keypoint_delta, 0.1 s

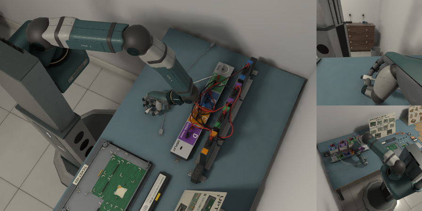R -149 1408 675, -49 78 -39, -62 1 79, 2, tips 17 34 106, 18 57 108, 6 45 63. Base. Camera 1431, -7 89 45, 100 7 0

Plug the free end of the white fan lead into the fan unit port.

R500498504500499500506500493t500504498i501495497m500500500 B500500500
